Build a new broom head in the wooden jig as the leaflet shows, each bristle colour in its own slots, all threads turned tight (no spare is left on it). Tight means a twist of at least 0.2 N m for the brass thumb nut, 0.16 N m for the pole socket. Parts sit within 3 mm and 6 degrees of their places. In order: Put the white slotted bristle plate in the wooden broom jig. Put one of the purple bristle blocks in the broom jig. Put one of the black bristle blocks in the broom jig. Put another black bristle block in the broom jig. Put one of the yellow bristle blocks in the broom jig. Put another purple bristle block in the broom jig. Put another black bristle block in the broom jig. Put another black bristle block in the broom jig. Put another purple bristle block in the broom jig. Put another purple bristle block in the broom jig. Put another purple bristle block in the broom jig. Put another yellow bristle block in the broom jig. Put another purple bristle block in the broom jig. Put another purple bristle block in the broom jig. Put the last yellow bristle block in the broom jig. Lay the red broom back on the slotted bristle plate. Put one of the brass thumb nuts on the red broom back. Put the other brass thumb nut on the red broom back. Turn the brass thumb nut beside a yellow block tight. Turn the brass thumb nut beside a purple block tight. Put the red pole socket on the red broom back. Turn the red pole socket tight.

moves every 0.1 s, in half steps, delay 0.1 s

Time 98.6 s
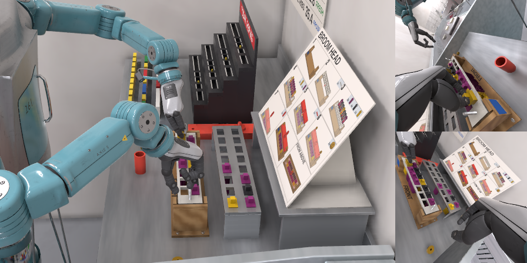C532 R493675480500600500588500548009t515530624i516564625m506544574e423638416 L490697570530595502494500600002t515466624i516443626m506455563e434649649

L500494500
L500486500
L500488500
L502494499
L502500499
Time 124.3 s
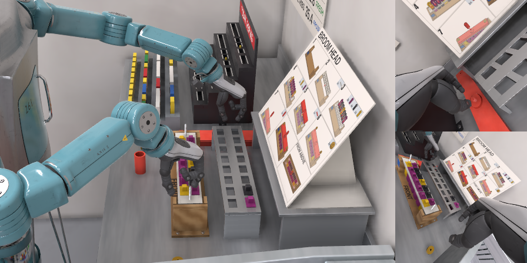C532 R493675480501600500588499548024t515519624i516574626m506543574e423637416 L527705605500600500400500498012t515472624i515435625m507456574e440651641

L501558497t500497500i500502500
L499552498t500494500i500504500
L500526500
L500510500t499495500i500504500
Lt500495500i501504500
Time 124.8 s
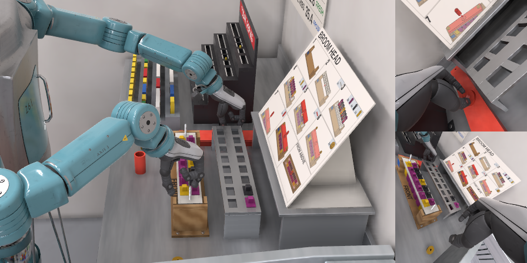C532 R493675480501600500588499548024t515519624i516574626m506543574e423637416 L527714605500600500400500498005t515467624i515438625m507456574e439655639

L500502500t500496500i501504500
Lt500495500i500504500
Lt500498499i500501499
Lt501494498i501505498m500501498
Lt501491496i501509497m500500497
hold
L500498500t501491497i501509497m500500497
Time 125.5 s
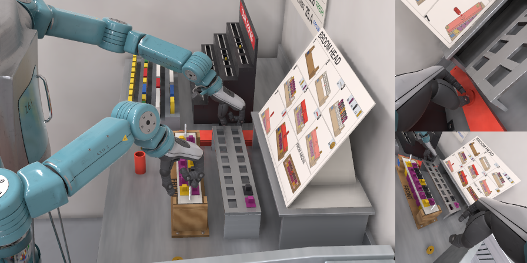C532 R493675480500600500588499548024t515519624i516574626m506543574e423637416 L527714605500600500400500498000t515463624i516441625m507456572e439655639

L500492500m500500497
L500480500m500500497
L502460499t501490497m500500497
L500440500m500500497
L497416502m500500497e503460521
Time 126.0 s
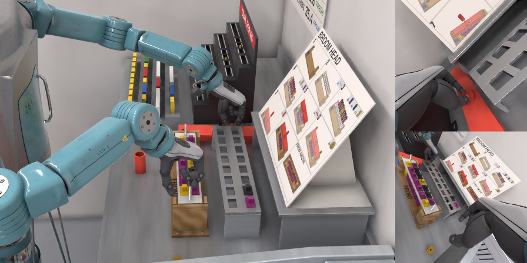C532 R493675480500600500588499548024t515519624i516574626m506543574e423637416 L528707604500600500400500498000t515463624i516442625m507456568e440652640

L490400506
L480394510m500500497
L469396514
L460400519498506501500
L452406524499514503500m500499498
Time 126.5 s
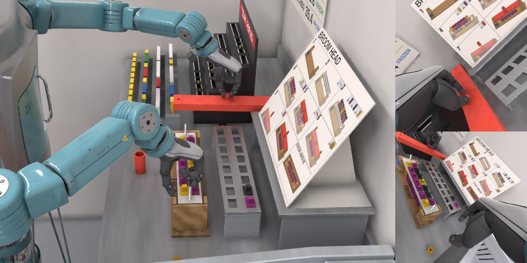C532 R493675480501600500588499548024t515519624i516574626m506543574e423637416 L521680608501600500400501499000t515463624i516442625m507456564e437641649

L444414527501524502500
L438420528500534500500e454462551
L435422527500538500500e450462549
L435422520498540501500
L436430494499540503500
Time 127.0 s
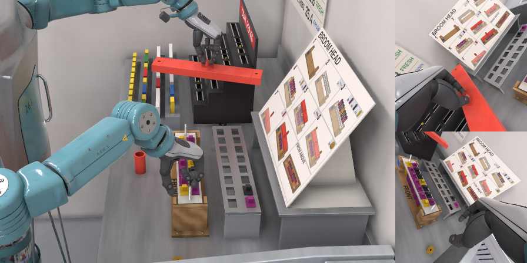C532 R493675480501600500588499548024t515519624i516574626m506543574e423637416 L505659614501600500404501528000t515463624i516442625m507455563e425632662

L442440465501540502500
L460462433500538500500
L476486409498538501500
L490504398498540501500
L498512396500540500500
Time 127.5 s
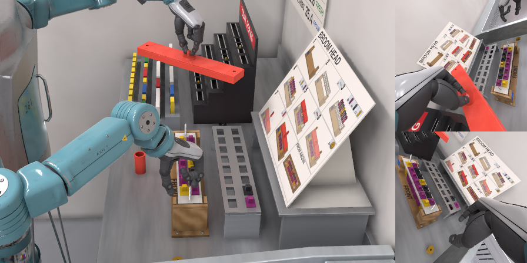C532 R493675480500600500588500548024t515519624i516574626m506543574e423637416 L495650599500600500418500557000t515463624i516442625m507455563e427630661

L501516397500538500500e552506450
L501516397498538501500e551504446
L501514397498538501500
L501516397500538500500
L499518398500538500500
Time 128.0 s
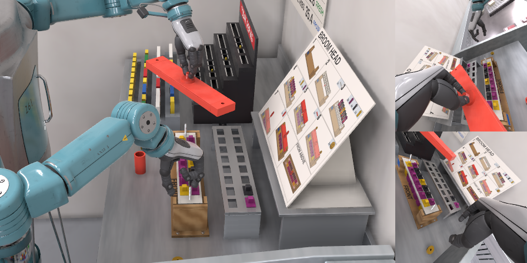C532 R493675480500600500588500548024t515519624i516574626m506543574e423637416 L495655569500600500446500584000t515463624i516442625m507455563e443632643

L499524401499538498500
L500536407499538498500
L501552416500538500500
L500570434500538500500
L501580455499536498500
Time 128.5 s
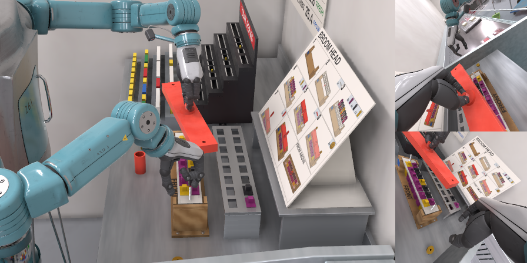C532 R493675480501600500588500548024t515519624i516574626m506543574e423637416 L495667546500600501479499598000t515463624i516442625m507455563e451638624

L500574477497528499500e502532473
L498558489500520500500
L498530497500512500500
L500510500
hold
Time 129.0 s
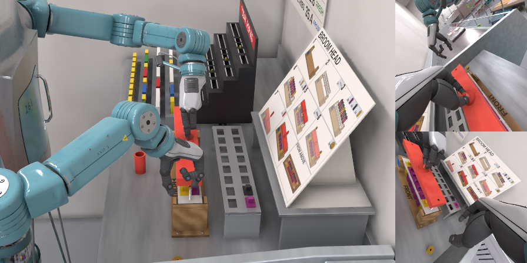C532 R493675480501600500588499548024t515519624i516574626m506543574e423637416 L495679542500600500495500600000t515463624i516442625m507455563e452644620

hold
hold
hold
hold
L503512501497498499500
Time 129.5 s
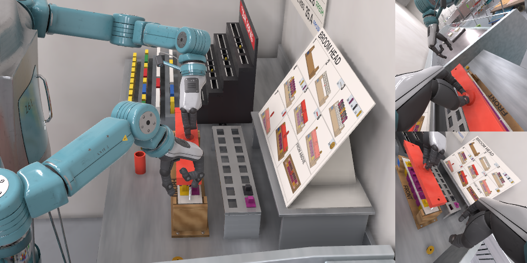C532 R493675480500600500588499548024t515519624i516574626m506543574e423637416 L495679542500600500495500600000t515463624i516442625m507455563e452644620

L503524501496498500500
L503522501
L503512501
L500514500
L498518501
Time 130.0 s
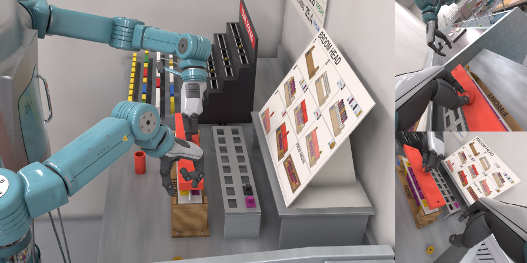C532 R493675480501600500588499548024t515519624i516574626m506543574e423637416 L496684542500600498494502600000t515463624i516442625m507455563e451647620

L500514500
L500504500
hold
hold
hold
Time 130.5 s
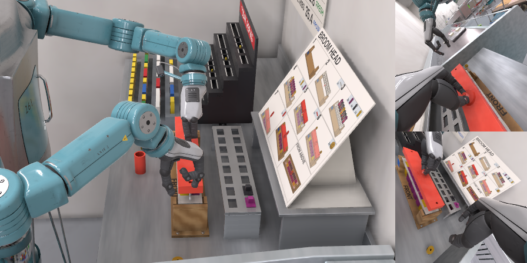C532 R493675480501600500588499548024t515519624i516574626m506543574e423637416 L496686542500600498494502600000t515463624i516442625m507455563e450648620

hold
hold
L500520500
L500540500
L500538500
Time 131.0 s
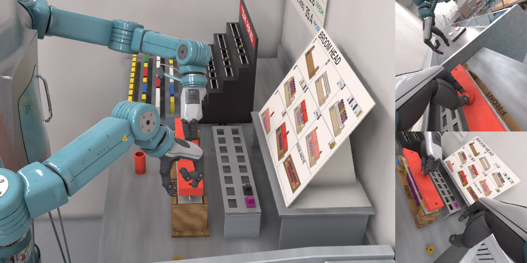C532 R493675480501600500588499548024t515519624i516574626m506543574e423637416 L496690542500600498494502600000t515463624i516442625m507455563e450650620

L500522500
L500510500
L500506500t500491498i502510497
hold
hold
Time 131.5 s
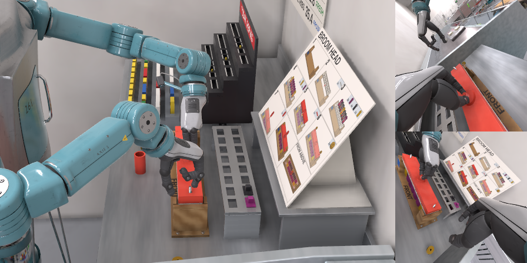C532 R493675480501600500588499548024t515519624i516574626m506543574e423637416 L496694542500600498494502600000t515463624i516442625m507455563e449652619

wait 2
Lt500495498i500505498
Lt500500499i500501500
L500498500t500501500i500499500
Lt500502500i500498500
Lt500502500i500498500
Lt500503500i500497500
Lt500504500i500497500m500500501
Lt500504500i499498500m500500502
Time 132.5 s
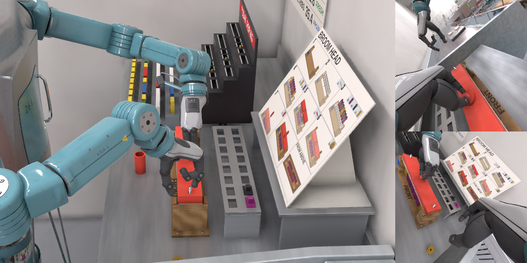C532 R493675480501600500588499548024t515519624i516574626m506543574e423637416 L496693542500600498494502600004t515466624i516439625m507455563e449651619

Lm500502507
Lm500503506
Lm499501507
hold
L500494500m499499504
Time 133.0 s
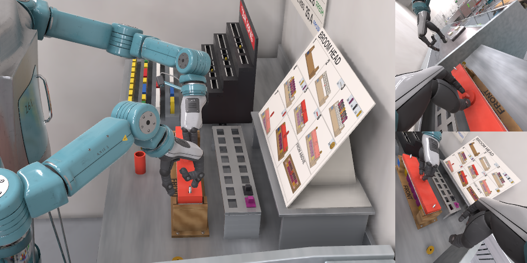C532 R493675480501600500588499548024t515519624i516574626m506543574e423637416 L496693542500600498494502600008t515470624i515437625m507457569e449651619

L500484500
L500480500m500500502
hold
Lm500500501
hold
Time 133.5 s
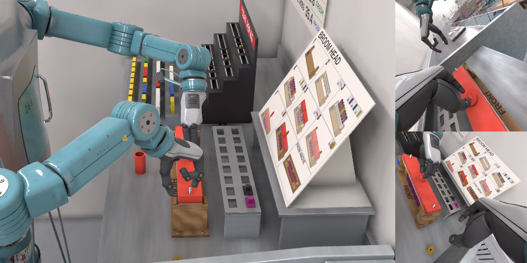C532 R493675480501600500588499548024t515519624i516574626m506543574e423637416 L496690542500600498494502600008t515470624i515437625m506457574e450650620

hold
Lt500501500i500498500m500500501
Lt500510502i500487502m500499510
Lt500525502i503473502m499486535
Lt501535500i507465500m498463548
Lt501533497i506472498m499446539
Li506482496m502449518
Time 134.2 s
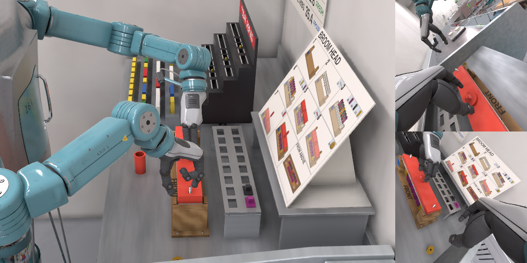C532 R493675480501600500588499548024t515519624i516574626m506543574e423637416 L496691542500600498494502600061t515497626i519406627m505437616e450650620

Lm502471503
Lm502486500
Li501496499
L495498503t500495501i501503500m500507500
L489498509t500489501i501509500m500511500
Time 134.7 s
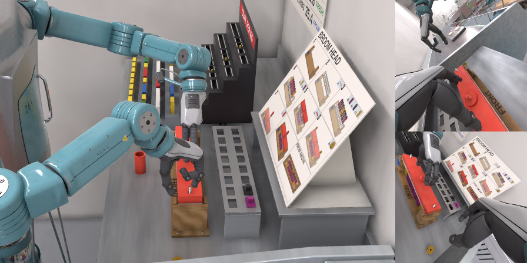C532 R493675480501600500588499548024t515519624i516574626m506543574e423637416 L496690542500600498494502600096t515512623i523397625m507395626e450650620

L481498519t500486501i500512500m500511500
L470498527t500487500i500511500m500511500
L464500533t500489500i500511500m500512500
L463504536t499488500i500512500m500512500
L465508539t500487500i500511500m500512500e478502548
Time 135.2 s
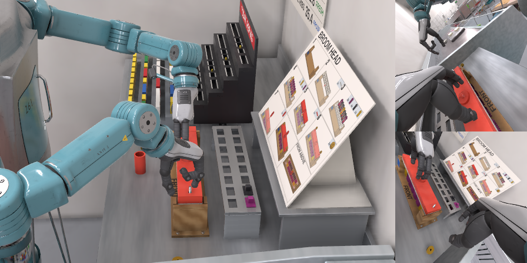C532 R493675480501600500588499548024t515519624i516574626m506543574e423637416 L490690548500600498494502600068t516495624i524412626m507411626e447652627

L468510540t500489500i500511500m500512500
L469510542501498502500t500490500i500510500m500511500
L472512543501496502500t500493500i500506500m500506500
L473512544500496500500t500497500i500504500m500504500
L473514544500496500500t500501500i500501500
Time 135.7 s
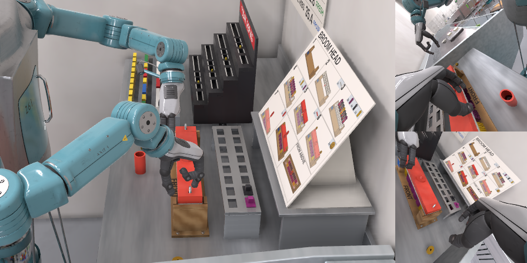C532 R493675480501600500588499548024t515519624i516574626m506543574e423637416 L481692559500600498492502600036t515479625i524428626m507428626e440653640

L475514543500494500500t500497499i500503499m500503499
L475514543501494502500t500498500i500501500m500500499
L475514543501496502500
L477516544501496502500i500499500m500499500
L477516544500494500500
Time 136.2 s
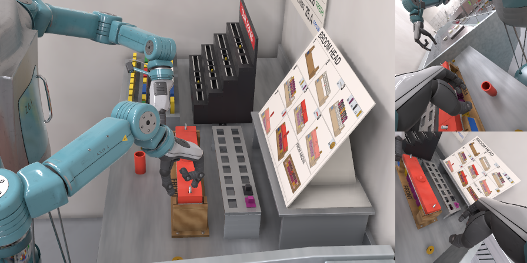C532 R493675480501600500588499548024t515519624i516574626m506543574e423637416 L474697572500600499488501599031t515477624i524430626m506430625e428654653

L475518543500494500500
L475520543
L477520544503496501500
L479522543503494501500
L480526540500494500500
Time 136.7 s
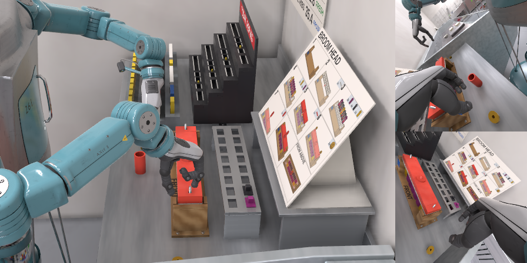C532 R493675480500600500588499548024t515519624i516574626m506543574e423637416 L468702583500600500483500599032t515477625i524430625m506430625e418653661

L479532536500496500500
L482534532500496500500
L487536524500496500500
L492534514501496502500
L497524507
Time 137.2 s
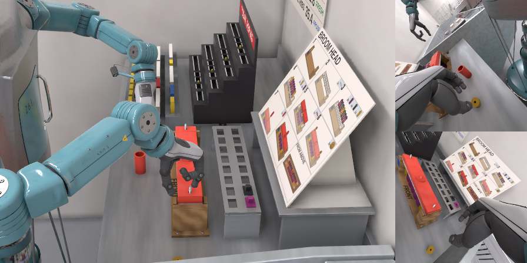C532 R493675480501600500588499548024t515519624i516574626m506543574e423637416 L463709591500600499479501598032t515477625i524430625m507430625e411652665

L499510503
hold
hold
hold
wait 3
L501528497e504504495
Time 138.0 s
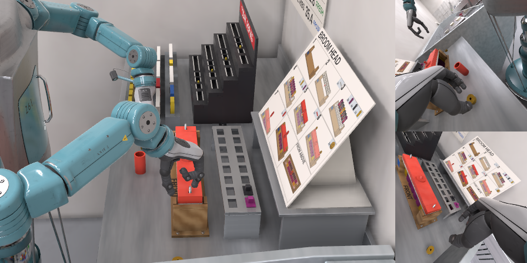C532 R493675480501600500588499548024t515519624i516574626m506543574e423637416 L463712592499600500478500598032t515477625i524430625m506430625e410653665

L502552496t500497500i500502500m500502500
L502546496t500494500i500504500m500504500
L501524497499500498500m500504500
L500510500t500495500i500504500m500504500
Lt500495499i500504500m500504500
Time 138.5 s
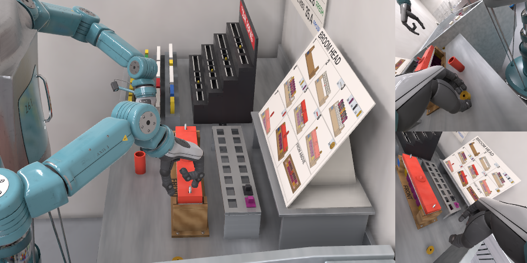C532 R493675480500600500588499548024t515519624i516574626m506543574e423637416 L463721591500600499478501598023t515472625i524433625m506433625e411656663

Li500504500m500504500
Lt500500499i500499500m500499500
Lt500495499i499501499m500502499
Lt501490497i499503498m500504498
Lt501487497i499506499m500506498
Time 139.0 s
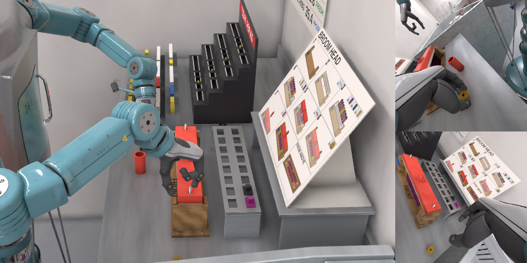C532 R493675480501600500588499548024t515519624i516574626m506543574e423637416 L463721591500600499478501598019t516469624i524435625m507435625e411656663

hold
Li499506499
L500492500
L500480500
L502464499
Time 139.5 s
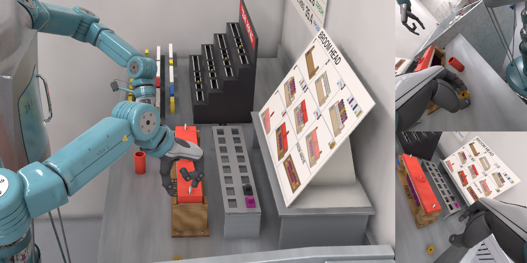C532 R493675480500600500588499548024t515519624i516574626m506543574e423637416 L463719592500600500478500598018t516468624i524435625m507435625e410655664

L503454498
L506442499
L510436497
L516436492
L526440489
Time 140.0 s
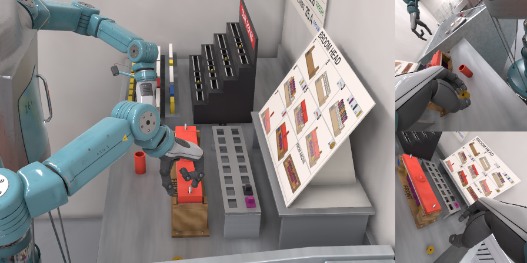C532 R493675480501600500588499548024t515519624i516574626m506543574e423637416 L465706591500600500478500598018t516468624i524435625m507435625e411651665

L536446483
L546454479
L551462476
L556466476
L556466476
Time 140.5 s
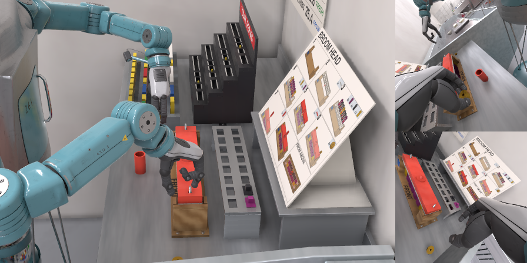C532 R493675480501600500588500548024t515519624i516574626m506543574e423637416 L476693586500600500478500598018t516468624i524435625m507435625e421650660

L556468476
L555470474e547484465
L553474475e544484464
L544488480
L531506486
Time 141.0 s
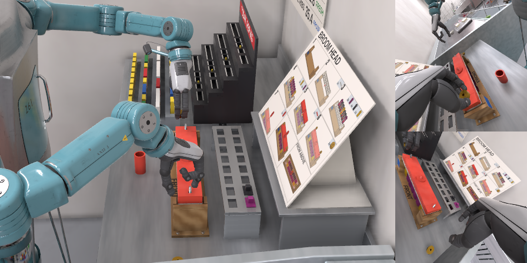C532 R493675480500600500588500548024t515519624i516574626m506543574e423637416 L490686579500600499478500598018t516468624i524435625m507435625e434647650

L515510493
L504504500
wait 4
Lt500490497
hold
hold
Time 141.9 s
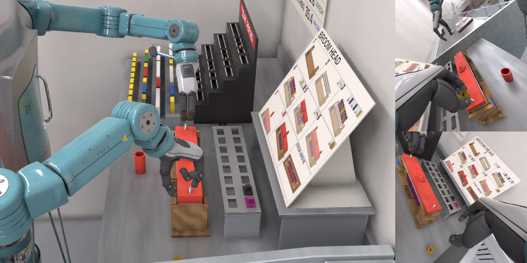C532 R493675480501600500588499548024t515519624i516574626m506543574e423637416 L493687578500600499478501598018t516468624i524435625m507435625e436648647

L498510501
L498520504
L498518504
L499508503
L500506500
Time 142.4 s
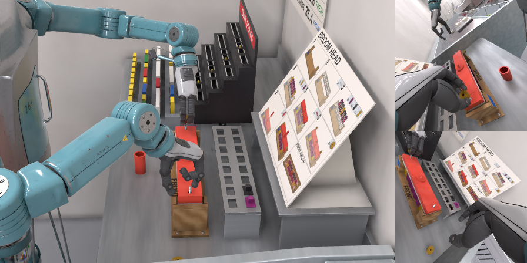C532 R493675480500600500588499548024t515519624i516574626m506543574e423637416 L493690579500600499478501598018t515468624i524435625m507435625e435649647

L500510500
hold
hold
L500486500
L500472500
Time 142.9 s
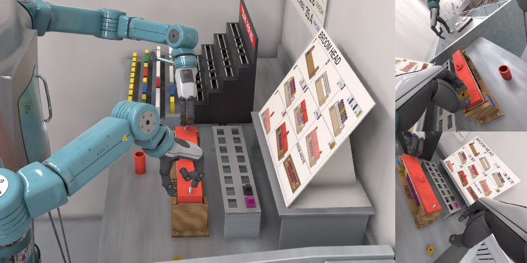C532 R493675480501600500588499548024t515519624i516574626m506543574e423637416 L493691579500600499478501598018t515468624i524436625m507435625e435650647

L502476499
L500490500
hold
hold
hold
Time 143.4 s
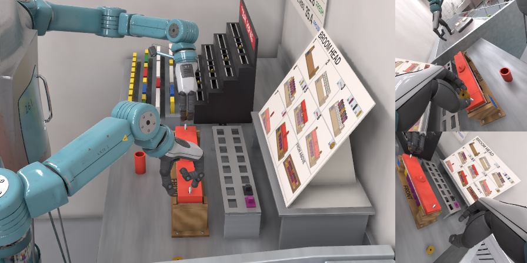C532 R493675480501600500588499548024t515519624i516574626m506543574e423637416 L493687579500600499478501598018t515468624i524436625m507435625e436648648

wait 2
L500510500
L500520500
L500518500
L500508500
L500506500
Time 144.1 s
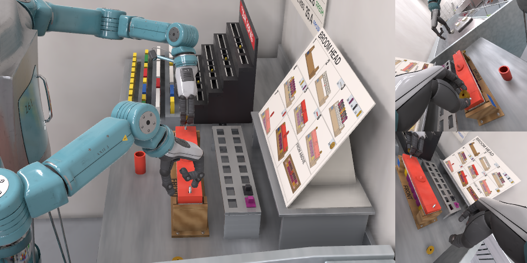C532 R493675480500600500588499548024t515519624i516574626m506543574e423637416 L493690579500600499478501598018t515468624i524436625m507435625e435649647

L500510500
L500508500
hold
hold
L500486500
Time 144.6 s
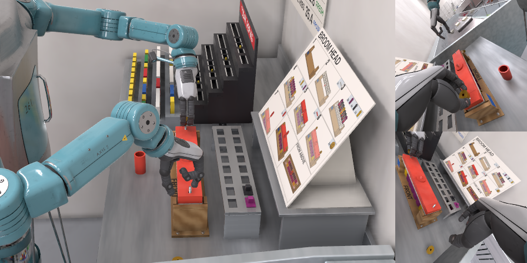C532 R493675480501600500588499548024t515519624i516574626m506543574e423637416 L493691579500600499478501598018t515469624i524436625m507435625e435650647

L500472500
L500476500
L500490500
hold
hold
hold
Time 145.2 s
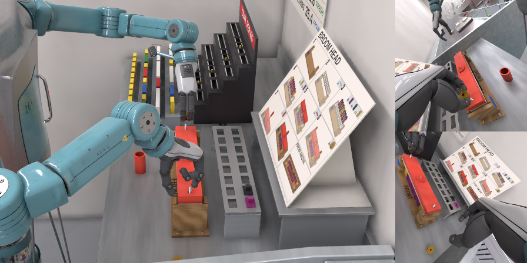C532 R493675480501600500588499548024t515519624i516574626m506543574e423637416 L493687579500600499478501598018t515469624i524436625m507435625e436648647

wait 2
L502510499
L502520499
L502516499
L502508499
L500506500
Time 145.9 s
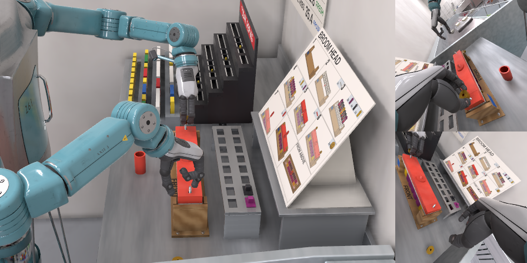C532 R493675480500600500588499548024t515519624i516574626m506543574e423637416 L493690579500600499478501598018t515469624i524436625m507435625e436650647

L500510500
hold
hold
Lm499506497
hold
